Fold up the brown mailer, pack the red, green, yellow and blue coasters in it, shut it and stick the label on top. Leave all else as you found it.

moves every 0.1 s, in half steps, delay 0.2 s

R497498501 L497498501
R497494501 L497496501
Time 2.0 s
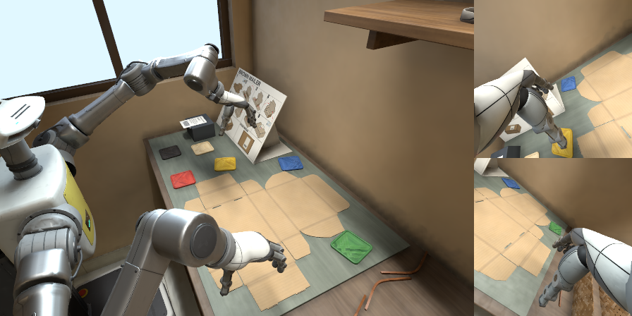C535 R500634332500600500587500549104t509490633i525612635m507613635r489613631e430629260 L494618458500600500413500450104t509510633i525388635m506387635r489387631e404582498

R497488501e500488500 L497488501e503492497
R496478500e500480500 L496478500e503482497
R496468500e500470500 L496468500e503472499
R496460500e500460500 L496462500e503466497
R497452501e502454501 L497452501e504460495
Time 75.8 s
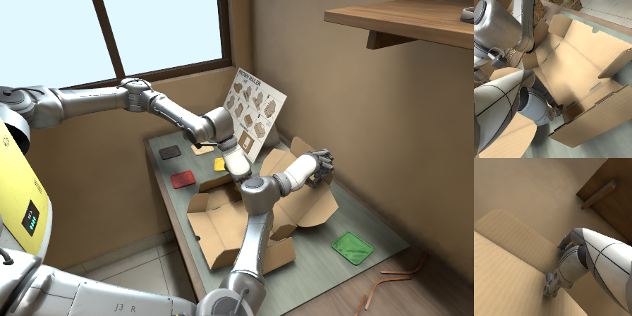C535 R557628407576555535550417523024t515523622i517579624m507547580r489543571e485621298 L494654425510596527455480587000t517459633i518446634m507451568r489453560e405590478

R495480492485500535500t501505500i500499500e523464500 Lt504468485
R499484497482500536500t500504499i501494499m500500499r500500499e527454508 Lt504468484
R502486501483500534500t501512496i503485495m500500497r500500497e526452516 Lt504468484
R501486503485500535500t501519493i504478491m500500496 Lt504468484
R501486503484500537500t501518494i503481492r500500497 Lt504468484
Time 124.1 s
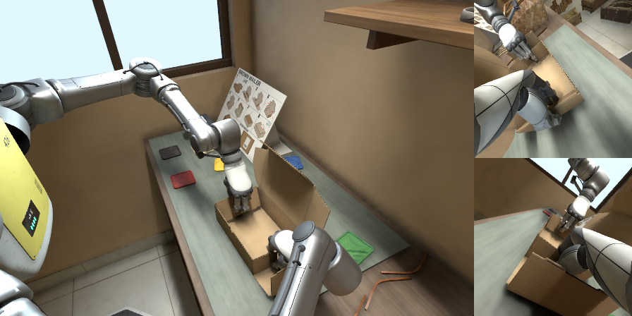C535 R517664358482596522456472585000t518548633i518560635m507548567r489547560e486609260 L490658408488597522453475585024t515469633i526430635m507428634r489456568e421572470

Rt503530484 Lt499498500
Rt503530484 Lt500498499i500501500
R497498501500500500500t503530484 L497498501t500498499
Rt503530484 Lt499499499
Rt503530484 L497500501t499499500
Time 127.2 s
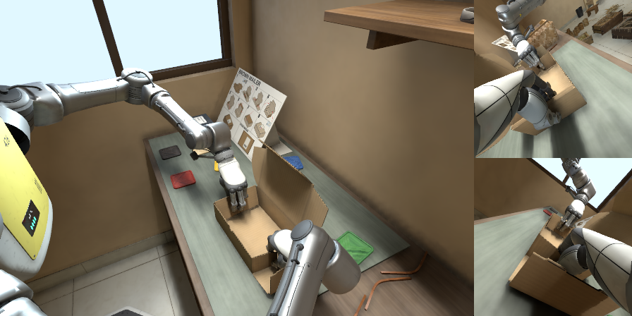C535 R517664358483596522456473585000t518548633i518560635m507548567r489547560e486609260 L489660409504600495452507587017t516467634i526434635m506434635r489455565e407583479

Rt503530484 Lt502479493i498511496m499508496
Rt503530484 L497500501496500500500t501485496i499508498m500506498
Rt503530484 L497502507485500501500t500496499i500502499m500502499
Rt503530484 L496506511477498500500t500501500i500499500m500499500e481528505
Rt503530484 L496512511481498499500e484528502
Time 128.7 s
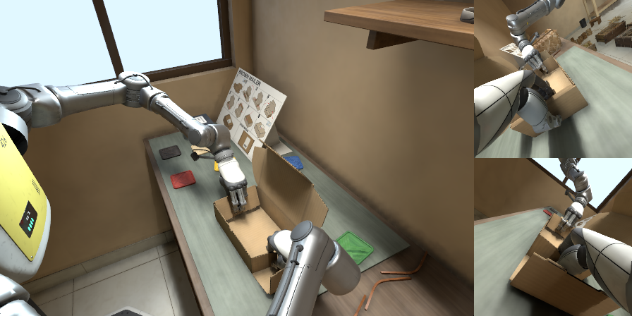C535 R516664358483596522456473585000t518548633i518560635m507548567r489547560e487609260 L489661409507599485453517587029t515473633i525427636m507427635r489454561e404586479

Rt503530484 Lt500501501m499500500r500503513
Rt503530484 L492526510t500497499i500504499m500502499r500503510
Rt503530484 L495512509490498505500t500495499m500503499r500502506
Rt503530484 L496502505484498502500t500501500i501499499m500499500r500501506
Rt503530484 L495498507475498497500i501498500m500498501r500501506
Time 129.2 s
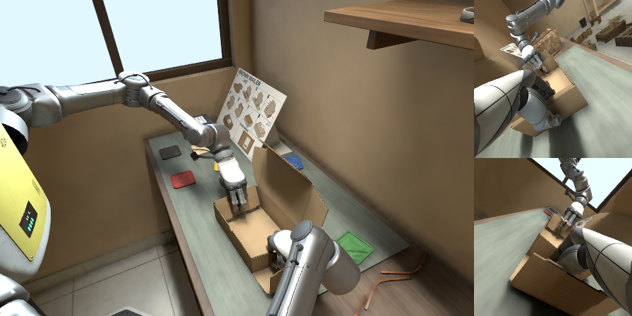C535 R516664358483596522456473585000t518548633i518560635m507548567r489547560e487609260 L489660409507599485453517587028t515472634i525427636m506427635r489455563e404586480

Rt503530484 L495496509469498492500r500501506
R496502500t503530484 L495500509469498490500i500499500r500500506
Rt503530484 L495504507474498490500r500500506
Rt503530484 L496514505483498494500i499501500r500501506
Rt503530484 L496522505
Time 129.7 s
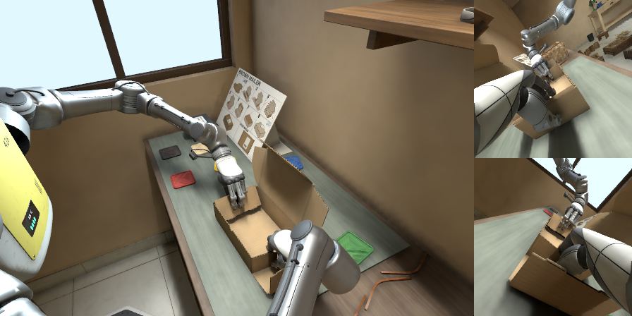C535 R516664358483596521455473585000t518548633i518560635m507548567r489547560e487609260 L489659410514594467454535582031t515472634i526425636m507425636r489456570e396595481

Rt503530484 L497528503i500502500m500502499
Rt503530484 L497534503m500503499
R497506501500500500500t503530484 L496540505i500503500r501502504
Rt503530484 L496542505m500503499
Rt503530484 Lm500503499
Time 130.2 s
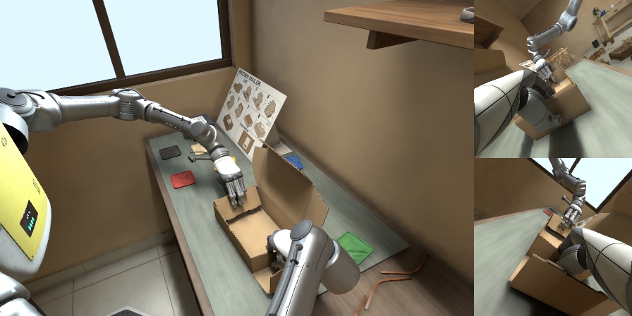C535 R516664358483596522455473585000t518548633i518560635m507548567r489547560e487609260 L489659410519590462456543579032t515473634i526425636m507425636r489455571e393600481

Rt503530484 Li499503499m500503499
Rt503530484 Lm500503499r501503505
Rt502530484 L493540506r501504505
Rt502530484
Rt502530484 Lr500505505
Rt502530484 Lt499503500i500499499m499500499
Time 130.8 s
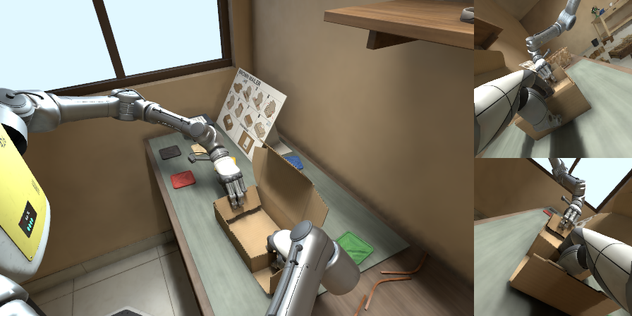C535 R516664358483596522456473585000t518548633i518560635m507548567r489547560e487609260 L489659410520591463457542580031t515473634i526426635m507426635r490455571e393601481

Rt502530484 L493538506t499506500i500495499m499495499r500506504
Rt502530484 Lt499506500i499494499m499494499
Rt502530484 L494538504i499495500m500495500
Rt502530484 L495538502e504520489
Rt502530484 L496538500i500499501m500499501r501504505e504520489
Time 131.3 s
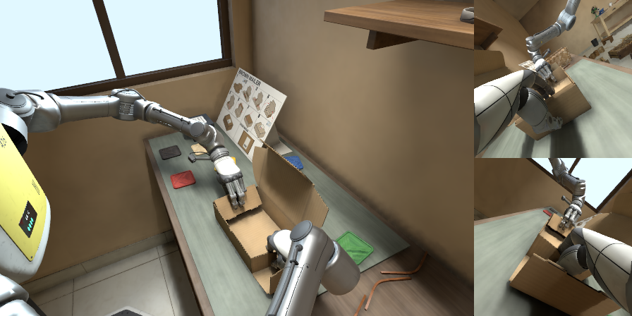C535 R516664358483596522456473585000t518548633i518560635m507548567r489547560e487609260 L489659410520591463457542580042t514478634i525420634m506420634r489458570e393600481

Rt502530484 L496540499e505526487
Rt502530484 L497540497m500500501e506530485
Rt502530484 Li501501500e503530486
Rt502530484 L494540498i501502500m501501500
Rt502530484
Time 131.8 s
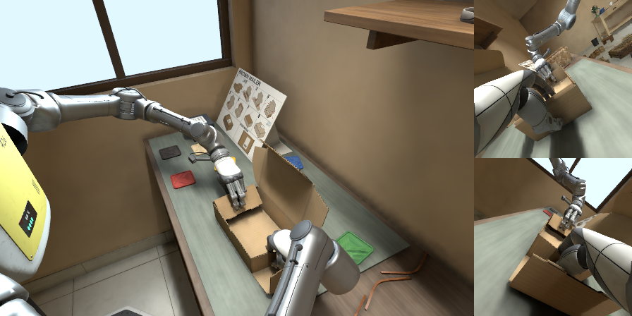C535 R516664358483596522456473585000t518548633i518560635m507548567r489547560e487609260 L490659410520591464456542580045t514479634i525417635m506418635r490459567e394599481

Rt502530484 L494540500i500502500m500502500
Rt502530484 Li500502500m500502500r500502509
Rt502530484
Rt502530484 Lr500501510
Rt502530484 L494536500t500499500i500501500m500501500r499498508
Rt502530485 L493518497500500506500t501496500r499498505
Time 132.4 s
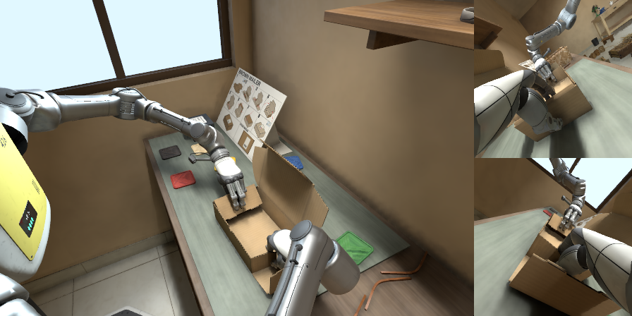C535 R516664358483596522456473585000t518548633i518560635m507548567r489547560e487609260 L490659410520591464456542580044t514479634i526419636m507419636r490459567e394599480

Rt502530485 L494504493509500505500r500498505
Rt502530484 L498502489515500510500t501496501i500501500r500499503
Rt502530484 L497502490520500514500t500497501e543446495
Rt502530484 L497504492522500515500t501497501r500500502e544448491
Rt502530484 L496506494522500515500t501495500
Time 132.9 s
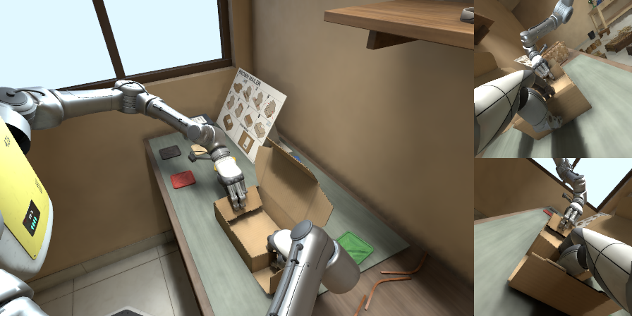C535 R516664358483596522456473585000t518548633i518560635m507548567r489547560e486609260 L490659409516595473455532583040t514475634i526418636m507419636r489457569e396593482

Rt502530484 L496506499522500515500t501494500
Rt502530484 L496508500521500512500t501494500m500501500
Rt502530484 L496508500516500508500t500499500
Rt502530484 L496510500509500505500t500494498i499506499m500506499r500500499
Rt502530484 Lt500494498r500500497
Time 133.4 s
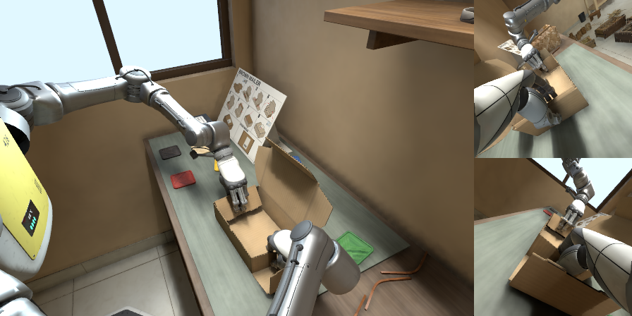C535 R516664358483596522456473585000t518548633i518560635m507548567r489547560e486609260 L489659409506599491452511587036t515470635i526418636m507417635r489457571e406581480

Rt502530484 Lt500494498i499505499
Rt502530484 Lt500494498i500504500r500500497
Rt502530484 Lt500494498r500499498
Rt502530484 Lt500494498r500499498
Rt502530484 Lt500495499
R494504504t502530484 Lt500496499i500503499m500504499
R486504520499498502500t502530484 Lt500499500i500501500m500501500
R476504534496498505500t502530484 Lt500501500i500499500m500499500r500500501
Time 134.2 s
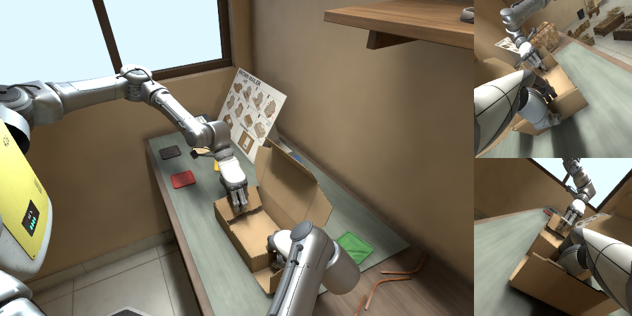C535 R516664358483596522456473585000t518548633i518560635m507548567r489547560e486609260 L489659409505600493452509587035t515469634i526419635m507418635r489456567e407580479

R472506534495500507500t502530484
R472506528496500505500t502530484 L495506502500502500500t500501500i500499500m500499500
R480506514t502530484 L496494499488502493500t500501500i500499500m500499500
Rt502531484 L497482497475500488500t500502500m500499500
R493504502t502531484 L499474497468500483500i500499500
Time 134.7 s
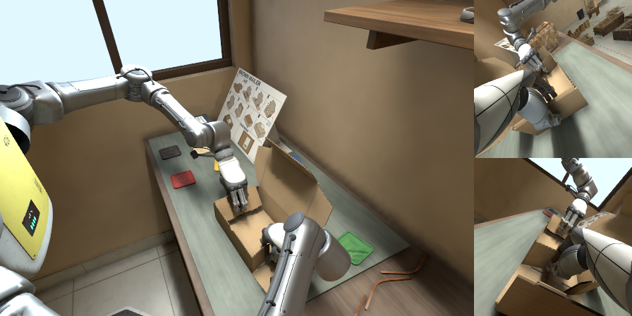C535 R512664365479596519456473586000t518547633i519560635m507548567r489547560e487610264 L489659409505600492452509587038t515471634i526416635m507416635r489456567e407580479

Rt502531484 L497472501467500481500
Rt502531483 L495476507467500481500m500501500e450564507
Rt502531483i505468482 L491480512466500483500m500502500e451570500
Rt502531483 L484486524470500484500t501497499i500501500m500503500
Rt502531483 L479492539473500486500t501496499i500502500m500503500
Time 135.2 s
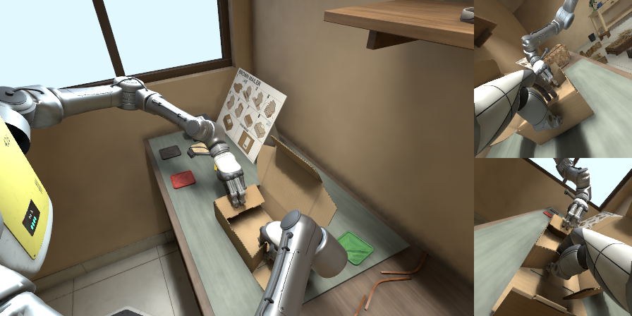C535 R511664365479596519456473586000t518547633i519560635m507548567r489547560e487610265 L489653409519592467456538581044t514475634i526415635m507415635r489456567e395592483

Rt502531484 L473504548476500489500t500501500r500501501
Rt502531484 L471508549486500492500t500503500i500503500m500502500
Rt502531484 L471490547503500503500
Rt503531484 L476462540521500512500t500502500i500502500m500502500e494426532
Rt503532484 L485444522530500518500t500503500r500500501e517392534
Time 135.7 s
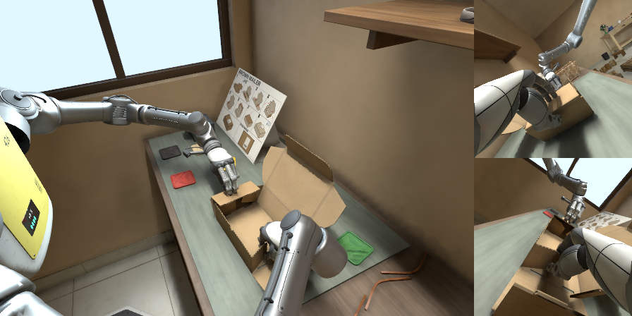C535 R511665365479596519456473586000t518547633i519559635m507548567r489547560e487610265 L484652418529580448462560570040t515473634i526417635m507418635r489456568e380607482

Rt503532484 L497440503533500519500t499504500r500500502
Rt503532484 L505440487533500519500r500500502
Rt503532483 L512440475536500518500r500500502
Rt503532483 L518444464536500518500
Rt503532483 L521446457535500520500
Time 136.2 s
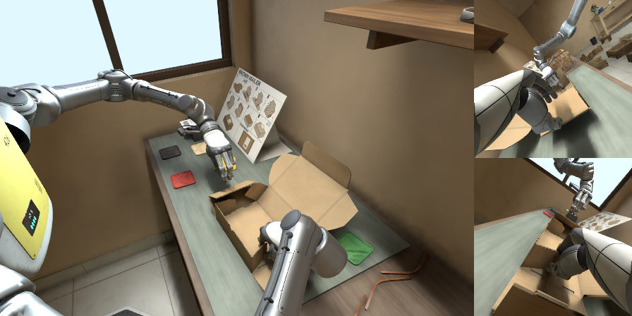C535 R511665365479596519456473586000t518547634i519560635m507548567r489547560e487610265 L481640423517594469455535582042t514478634i526419635m507420635r489457570e384582489

Rt503532483i505468483 L523450451533500519500
Rt503532483 L524456454532500517500
Rt503532483 L513474471520500510500e555462469
Rt503532483
Rt503532483 L497496501
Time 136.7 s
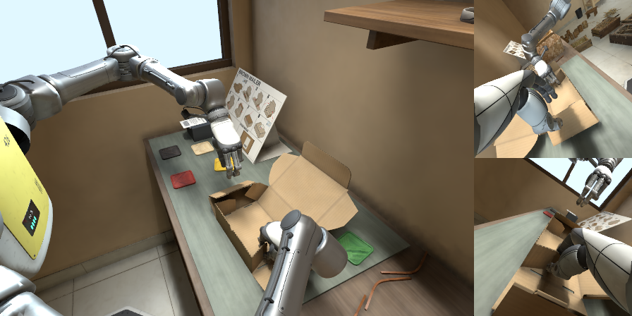C535 R511665365479596519456473586000t518547633i519560635m507548567r489547560e487610265 L487627414500600500452500588043t514479634i526419635m507420635r489457571e403562483

Rt503531483
Rt503532483
Rt503532483
Rt503532483 L496500499
Rt503532483 L494502498
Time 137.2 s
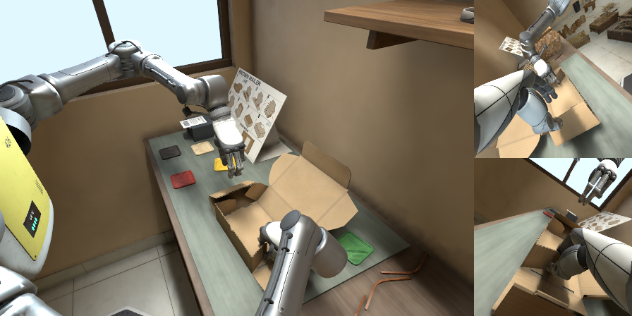C535 R511665365479596519456473586000t518547633i519560635m507548567r489547560e488611264 L487625413499600503452497588043t514479634i526419635m507420635r489457571e405560481

Rt504532483
Rt504532483
Rt504532483 L498498499
Rt504532483 Lm500499501
Rt504532483 Lt500502501i500498501m500501500
Rt504532483i505468483 Lt499509502i498490502m499512494
Rt504532483 Lt497519502i495482502m498527475
Rt504532483 Lt496523499i494475499m499531455
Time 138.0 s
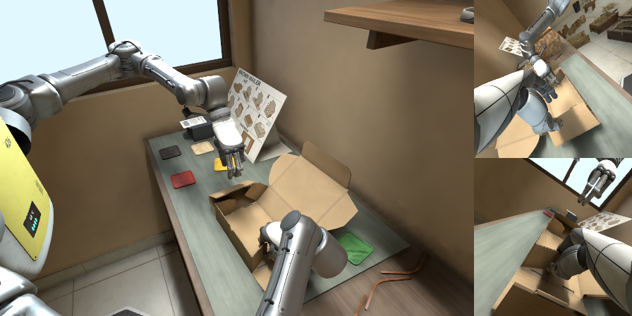C535 R511665365479596519456473586000t518547633i519560635m507548567r489547560e488611264 L487626412499600503452497588044t514479634i526419635m507420635r489457571e405560481

Rt504532483 Lt497522497i494479497m502520458
Rt504532483 Li495488497
Rt504532483 Lm500502491
Rt504532483 Lm500500495
Rt504532483 Lm500499496
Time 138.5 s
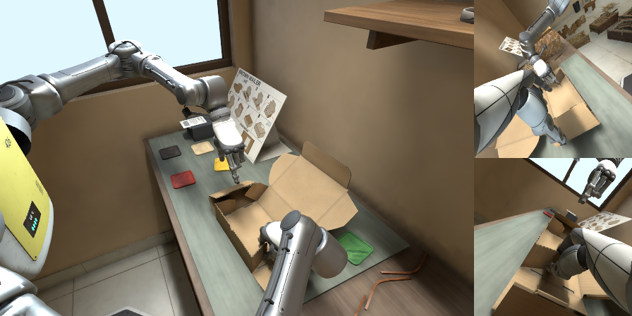C535 R511665365479596519456473586000t518547633i519560635m507548567r489547560e488611264 L487626412499600503452497588070t509508633i518389635m507454586r489457571e405560481

Rt504532483
Rt504532483
Rt504532483 L501500498503500499500t501493501i500508501
Rt505532483 L507504494t502490501i500511501
Rt505532483 L510506491505500498500t502488501i500513501
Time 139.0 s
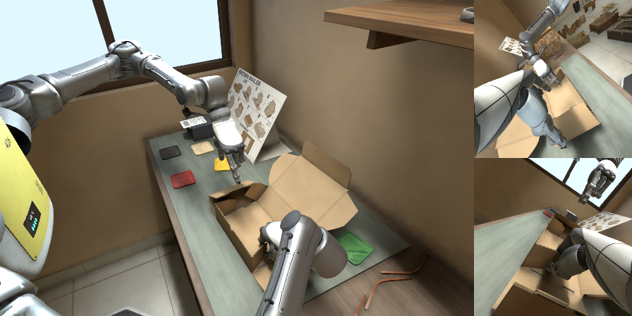C535 R511665365479596519456473586000t518547633i519560635m507548567r489547560e488611264 L487626412499600503452497588073t509510633i517389634m507453581r489457571e405560481

Rt505532483 L512508492508500497500t502489500i500511500
Rt505532483 L512508492508500497500t502489500i500511500
Rt505532483 L510508491505500498500t502489500i500511500
Rt505532483 L511506494506500496500t502489500i500510500
Rt505532483i505469483 L511506494506500496500t502489500i500510500
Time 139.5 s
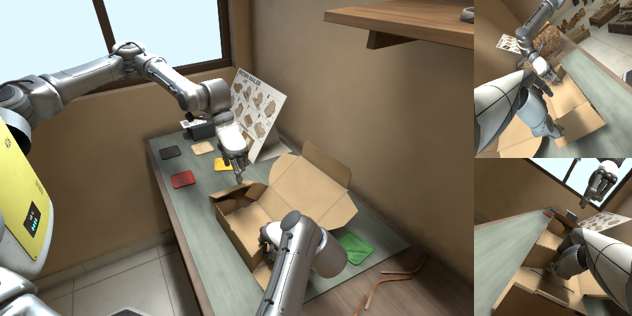C535 R511665365479596519456473586000t518547633i519560635m507548567r489547560e488611264 L490628410500600508452493587045t512492634i517408635m507453581r489457571e409560479

Rt505532483 L510508491506500496500t502490500i500511500
Rt505532483 L510508491506500496500t501492500i499511500
Rt505532483 L512508492508498497500t501493500i500505500
Rt505532483 L512508492t501493500i500505500
Rt505532483 L512506492505500498500t500499500i501506499m500500499
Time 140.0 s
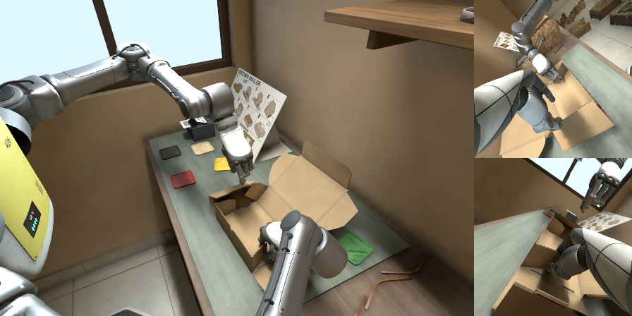C535 R511665365479596519456473586000t518547633i519560635m507548567r489547560e488611264 L494630409503599514451490587022t514477634i516425636m507453580r489457571e412561477

Rt505532483 L511506494506500496500t501488497i502518495m500500497r500500498
Rt505532482 L510508491508500497500t500499500i499501500m500499500r500500501
Rt505532482 L510508491508500497500t500499500i500499501m500500501r500500501
Rt505532482 L512508492506500496500t500490498i501506499m500500499r500500499
Rt505532483 L512508492506500496500t500501501i500496501m500500501r500499500
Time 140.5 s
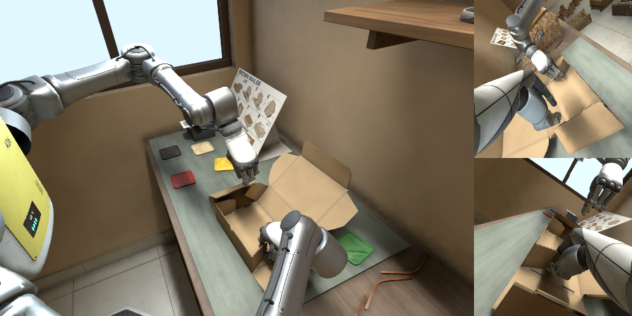C535 R511665365479596519456473586000t518547633i519560635m507548567r489547560e488611264 L498633407505598520451485586009t516469633i517434634m507453579r489457571e417562473

L507506494r500500501
Li498491502r500500501
Li499497500
L497498501
hold
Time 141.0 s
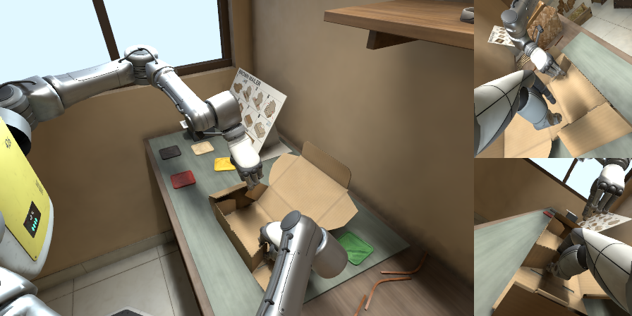C535 R511665365479596519456473586000t518547633i519560635m507548567r489547560e488611264 L500634405507597523450483585013t515470634i516429636m507453581r489456571e420563471

hold
hold
L497498501
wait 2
R494506500 L533492474489490500500t500501500i500498500
L569486449480482501500t499505500i500495500e551514455
R496508499 L585486434473478503500t499508500i500491500e561520440
L584488431474478501500
L577492433477482500500
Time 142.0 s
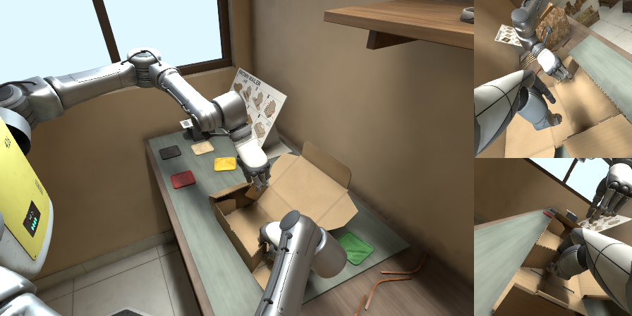C535 R511665365479596519456473586000t518547633i519560635m507548567r489547560e487611265 L507633400505599516445489583016t515472634i517427635m507453581r489456571e424564467

L570494435481486499500t500502500
L561502431488490498500
L553510428494494498500
L544520435e542518424
L533530448499498497500e528520438
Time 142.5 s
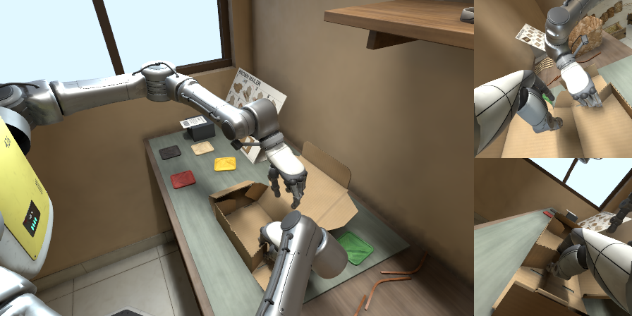C535 R511665365479596519456473586000t518547633i519560635m507548567r489547560e487611265 L527632382502600499433502575026t514479634i516420635m507453581r489456571e438571450

L520542465
L510554480
L504558491
L499560497
L495556502
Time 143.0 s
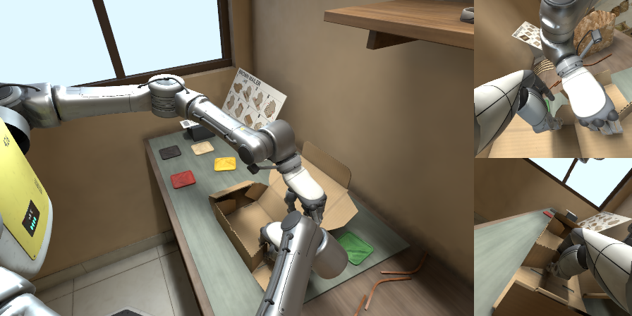C535 R511665365479596519456473586000t518547633i519560635m507548567r489547560e487610265 L536642370502600498432503574027t514479634i516420635m507453581r489456571e445577436

L492552505
L482534513e493518508
L474512522502500501500
L470492527508500507500
L470484527516500515500
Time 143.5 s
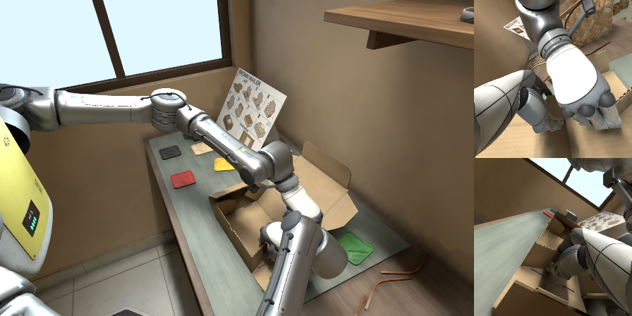C535 R511665365479596519456473586000t518547633i519560635m507548567r489547560e487610265 L535656370502600498432503574027t514479634i516420635m507453581r489456571e444585434

L476484529521500519500
L482488531522500521500
L487496534524500522500
L491502535524500522500
L498506533519500518500
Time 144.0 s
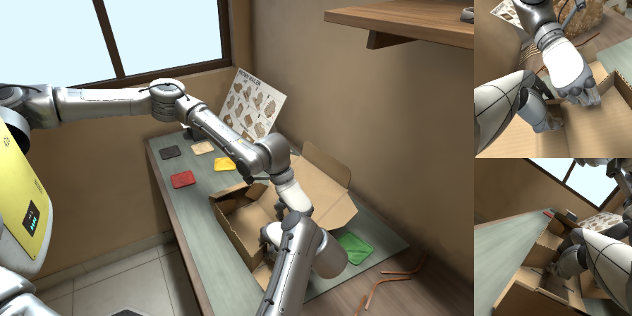C535 R511665365479596519456473586000t518547633i519560635m507548567r489547560e487611265 L528654378490599511433485573027t514479634i516419635m507453581r489456571e444579436

L502512529513500511500
Rt507532482 L503514525507500505500
L502508518i499501500
L496476500
L488442487e504464506
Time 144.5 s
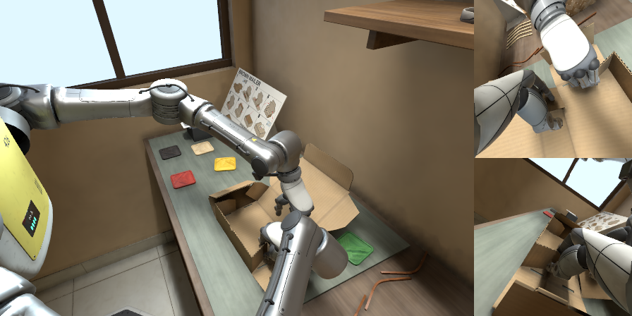C535 R511665365479596519456473586000t518547633i519560635m507548567r489547560e487611265 L528656387477594525436466569027t514479634i517419635m507453581r489456571e447578429

L477424498e496448526
L465426519501502498500e483446549
L454438536500508494500
L446452541500512489500
L436474544499518485500i501500500
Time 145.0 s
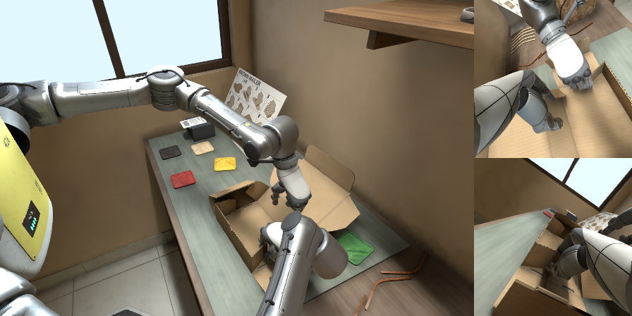C535 R512665365479596519456473586000t518547633i519560635m507548567r489547560e487610265 L524643388478594526436466569027t514479634i516419635m507453581r489456571e445568436

L428490548500524478500
L423500550499526476500
L425502546500526477500
L451502528499518485500
hold
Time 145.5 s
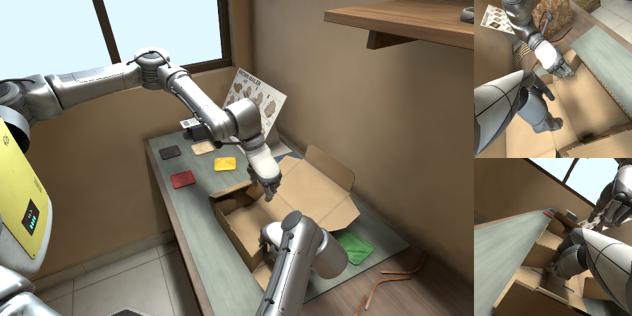C535 R512665365479596519456473586000t518547633i519560635m507548567r489547560e487610265 L509637399500596528445477580027t514479634i517419635m507453581r489456571e430562461

L498502499
hold
L497500501
hold
L497498503
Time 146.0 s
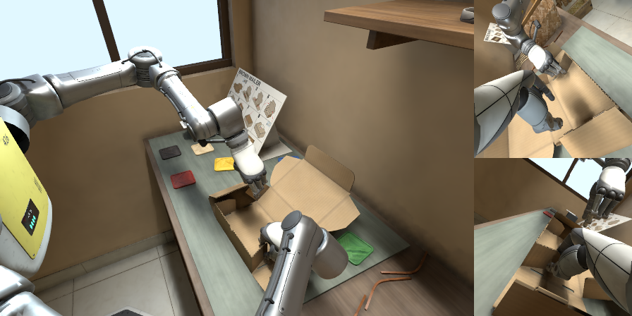C535 R512665365479596519456473586000t518547633i519560635m507548567r489547560e487610265 L503637403509596528450480584027t514479634i517419635m507453581r489456571e423563468

L497498503
hold
Rt508532483i505469484
Rt508532483
Rt508532483
Rt508532482 L495510502t501496500i500503500e503504499
Rt508532482 L492528503t501494500i500504500e503512499
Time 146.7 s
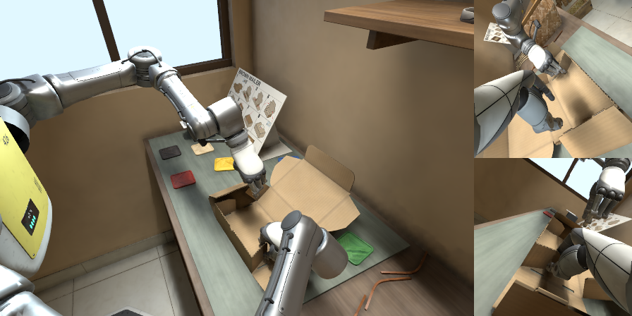C535 R511665365479596519456473586000t518547633i519560635m507548567r489547560e487610265 L503637403508596528450480584027t514479634i517419635m507453581r489456571e423563468

Rt508532482 L491540507i500504500
Rt508532482 L489540513t501495500i500504500
Rt508532482 L486534520t501496500i500504500
Rt508532482 L482528525i499504500
Rt508532482 L480520529t500496499i500504499m500500499
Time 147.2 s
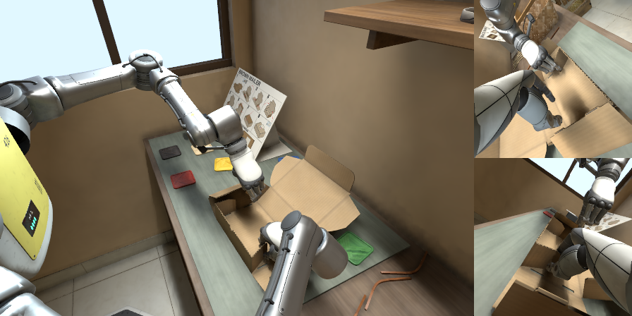C535 R511665365479596519456473586000t518547633i519560635m507548567r489547560e487611265 L501644405508596528450480584019t515473634i517424635m507453581r489456571e422567469

Rt508532482 L481512533t501487497i501513497m500500497r500500497
Rt508532482 L485508535t502479494i503521494m500500496
Rt508532482 L490508532t501483495i502516495r500500497
Rt508532482 L499508530t498511503i498490503m500500502r500500502
Rt508532482 L512508526t497518504r500500503
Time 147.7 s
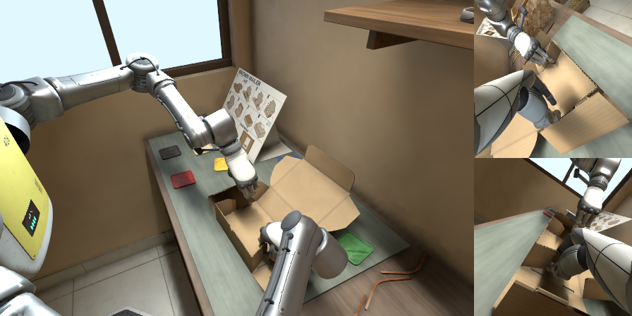C535 R511665365479596519456473586000t518547633i519560635m507548567r489547560e487611265 L497650412509596528450480584000t517459632i518438633m507453578r489456569e417570473

Rt509532482 L515508516t496520504
Rt509532482 Lt498513502m500500501
Rt509532482 Lt499503500
Rt509532482 Lt500497499
Rt509532482 L497498501t501495499
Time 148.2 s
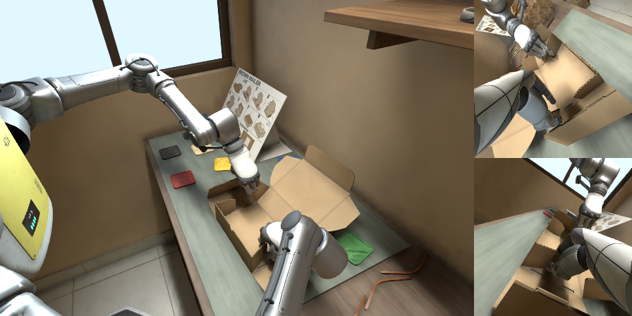C535 R511665365479596519456473586000t518547633i519560635m507548567r489547560e487611265 L499652418508596527450480584018t514475635i516429636m507453580r489456571e416570474

Rt509532482
Rt509532482
Rt509532482 L499498497t500499500
Rt509532482
Rt509532482
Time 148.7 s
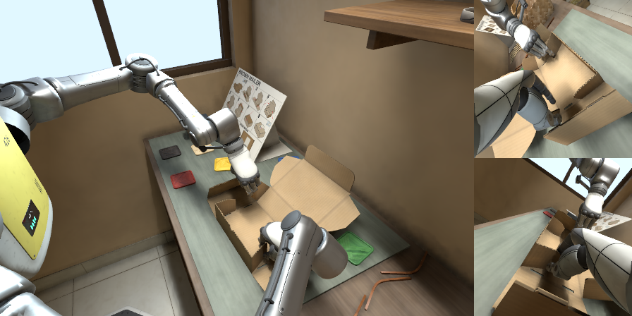C535 R511665365479596519456473586000t518547633i519560635m507548567r489547560e487611265 L499652418508596528450480584014t515471634i516429636m507453580r489456571e416570474

Rt509532482
Rt509532482
Rt509532482 L499500502t500499500i500502500
Rt509532482 L507504505t501495500i501505500
Rt509532482 L516508508i501506500
Rt509532482 L520508510t501496500i501506500
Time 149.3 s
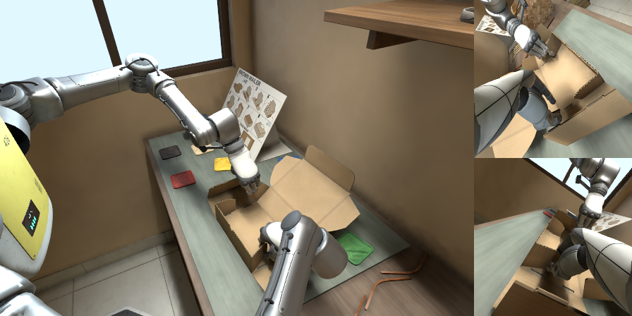C535 R511665365479596519456473586000t518547633i519560635m507548567r489547560e487611265 L500652418508596528450480584013t515470634i516430636m507453580r489456571e416570474

Rt509532482 L518508509t500496500i500505500
Rt509532482 L510504506t500496500i500505500
Rt509532482 Li500506500
Rt509532482 Lt501496500i501506500
Rt509532482 Lt501496500i501506499
